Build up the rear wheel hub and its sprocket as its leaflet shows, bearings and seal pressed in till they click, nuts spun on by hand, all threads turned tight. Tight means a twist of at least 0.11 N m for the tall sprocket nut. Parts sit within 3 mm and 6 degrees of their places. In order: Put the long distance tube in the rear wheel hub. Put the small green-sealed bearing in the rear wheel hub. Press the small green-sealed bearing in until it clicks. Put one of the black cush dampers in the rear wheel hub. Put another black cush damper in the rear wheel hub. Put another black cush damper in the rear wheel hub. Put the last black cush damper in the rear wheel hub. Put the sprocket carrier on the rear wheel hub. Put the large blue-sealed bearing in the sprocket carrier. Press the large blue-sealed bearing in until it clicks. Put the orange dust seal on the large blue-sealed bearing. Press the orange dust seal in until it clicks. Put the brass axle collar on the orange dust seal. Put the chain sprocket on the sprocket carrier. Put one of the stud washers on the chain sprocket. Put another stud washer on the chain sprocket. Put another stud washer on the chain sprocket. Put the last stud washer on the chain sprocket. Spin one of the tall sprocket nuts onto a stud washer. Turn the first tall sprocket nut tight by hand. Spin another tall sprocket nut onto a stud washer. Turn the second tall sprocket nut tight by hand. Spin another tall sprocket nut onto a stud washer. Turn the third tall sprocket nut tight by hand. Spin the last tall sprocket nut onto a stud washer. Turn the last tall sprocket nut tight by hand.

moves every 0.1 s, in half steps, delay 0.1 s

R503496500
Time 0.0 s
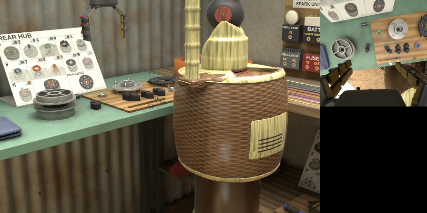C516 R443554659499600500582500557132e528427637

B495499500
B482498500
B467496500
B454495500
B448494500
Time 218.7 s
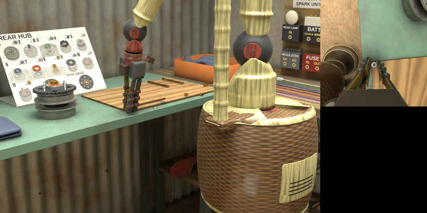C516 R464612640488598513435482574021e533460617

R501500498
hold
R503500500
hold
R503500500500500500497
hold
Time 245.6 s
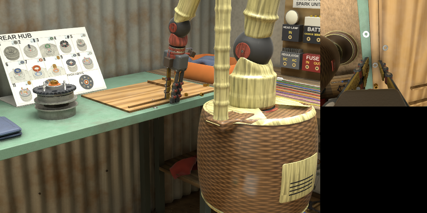C516 R503613674488598514435482574030e553458625

hold
R500496503
R498496506500500500490
R498496506
hold
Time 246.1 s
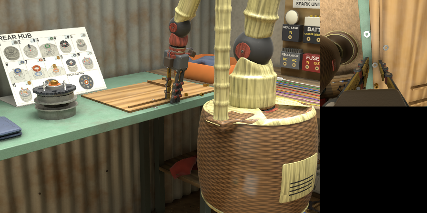C516 R503613674488598513435482574030e553458625

hold
hold
hold
hold
hold
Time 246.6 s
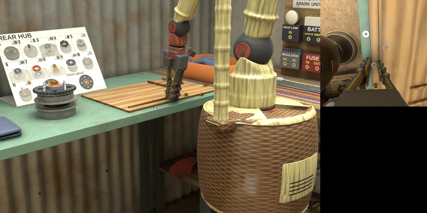C516 R503613674488598514435482574020e553458625

R502500501
hold
R503500500
hold
R501500498500500500497
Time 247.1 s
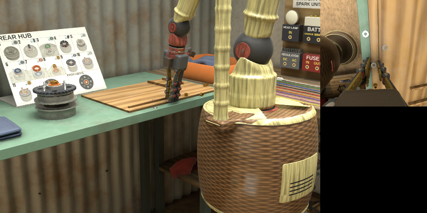C516 R503613674488598514435482574020e553458625

hold
hold
R504500498
hold
R504500498
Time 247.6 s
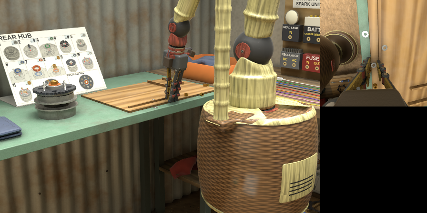C516 R503613674488598514435482574018e553458625

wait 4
R504498498
hold
hold
R503496500
R503494500
R503490500
R501490498
R501492498
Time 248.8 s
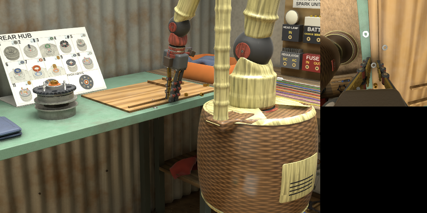C516 R503612674488598514435482574018e554457624

hold
hold
hold
R503492500
R503486500
R503484500
